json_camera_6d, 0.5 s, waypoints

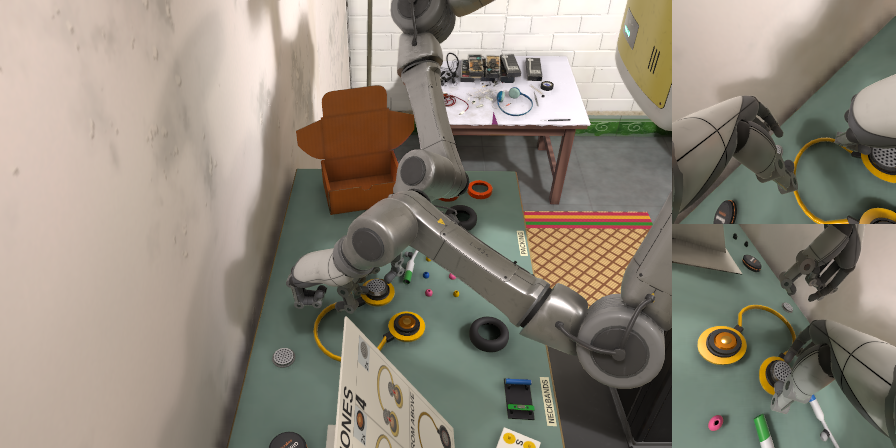R 75 115 1162, 6 75 66, -89 35 -31, 20, tips 16 26 123, 17 77 124, 7 47 71, -11 45 63. L -20 135 1053, 7 74 67, 94 17 -28, 26, tips 15 -21 122, 17 -79 123, 7 -47 80, -11 -44 71. Camera 887, -6 -74 -67
{"right": {"position": [0.075, 0.115, 1.162], "rotation": [0.459, 0.568, -0.683, -0.886, 0.346, -0.308], "gripper": 0.020, "thumb": [0.016, 0.026, 0.123], "index": [0.017, 0.077, 0.124], "middle": [0.007, 0.047, 0.071], "ring": [-0.011, 0.045, 0.063]}, "left": {"position": [-0.020, 0.135, 1.053], "rotation": [0.322, -0.653, 0.685, 0.944, 0.171, -0.281], "gripper": 0.026, "thumb": [0.015, -0.021, 0.122], "index": [0.017, -0.079, 0.123], "middle": [0.007, -0.047, 0.080], "ring": [-0.011, -0.044, 0.071]}}

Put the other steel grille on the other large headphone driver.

{"right": {"position": [0.059, 0.062, 1.154], "rotation": [0.460, 0.568, -0.682, -0.886, 0.346, -0.309], "gripper": 0.022, "thumb": [0.016, 0.024, 0.123], "index": [0.017, 0.077, 0.124], "middle": [0.007, 0.047, 0.079], "ring": [-0.011, 0.044, 0.070]}, "left": {"position": [-0.055, 0.161, 1.050], "rotation": [-0.236, -0.636, 0.734, 0.969, -0.205, 0.134], "gripper": 0.022, "thumb": [0.015, -0.025, 0.122], "index": [0.017, -0.077, 0.123], "middle": [0.007, -0.046, 0.080], "ring": [-0.011, -0.044, 0.071]}}
